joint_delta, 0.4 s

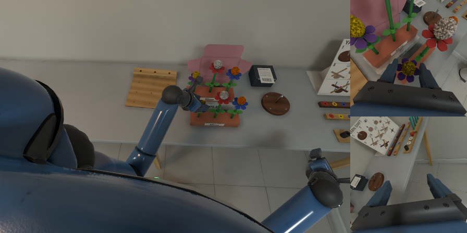R joints 30 -15 128 0 -58 -158, 454 -432 962, 71 -41 -57, -65 -70 -30, 94. L joints -8 1 121 18 -82 158, 534 81 969, 56 -39 -73, -57 -82 0, 55. Torso joints 695. Base. Camera 91 25 1604, 45 19 -87, 39 -92 0

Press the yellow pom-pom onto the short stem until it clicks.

R500500499500500500500 L556429609534449469517 B500500500
